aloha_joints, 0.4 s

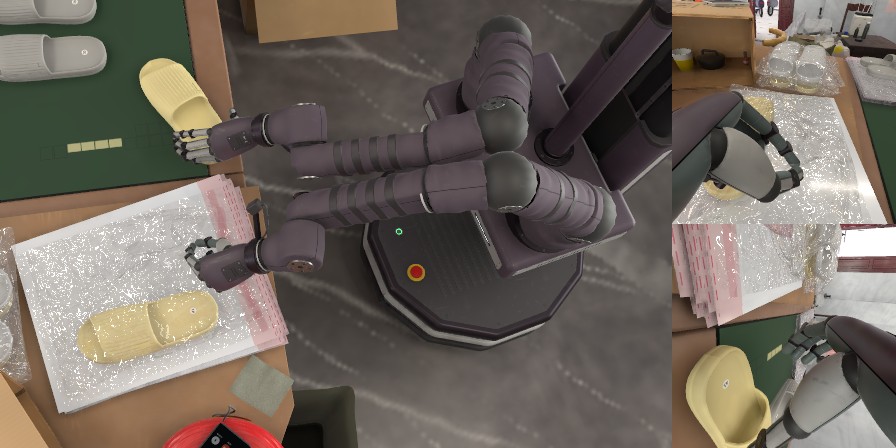R joints -64 71 -73 103 35 2 -44, 679 -241 844, 25 -72 -65, 94 34 -2, 112, tips 15 -21 139, 21 105 140, 4 106 141, -13 106 136, -28 108 120. L joints -31 44 -20 88 -16 2 62, 783 0 888, 24 -59 -77, -94 -34 -3, 0, tips 17 -32 140, 19 -45 142, 7 -38 66, -9 -37 57, -23 -35 52. Torso joints 371. Camera 900 505 2547, -22 -26 -94, -93 36 11
[-0.545, 0.765, -0.344, 1.530, -0.285, 0.042, 1.087, 0.00, 0.017, -0.032, 0.140, 0.019, -0.045, 0.142, 0.007, -0.038, 0.066, -0.009, -0.037, 0.057, -0.023, -0.035, 0.052, -1.121, 1.231, -1.273, 1.804, 0.618, 0.029, -0.772, 0.98, 0.015, -0.021, 0.139, 0.021, 0.105, 0.140, 0.004, 0.106, 0.141, -0.013, 0.106, 0.136, -0.028, 0.108, 0.120, 0.371]

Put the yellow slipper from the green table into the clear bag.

[-0.524, 0.758, -0.312, 1.507, -0.287, 0.092, 1.093, 0.00, 0.016, -0.046, 0.136, 0.018, -0.030, 0.135, 0.007, -0.038, 0.066, -0.009, -0.037, 0.057, -0.024, -0.035, 0.052, -1.114, 1.352, -1.341, 1.760, 0.665, 0.109, -0.675, 0.98, 0.015, -0.022, 0.139, 0.022, 0.106, 0.141, 0.004, 0.106, 0.141, -0.013, 0.106, 0.136, -0.028, 0.108, 0.120, 0.371]
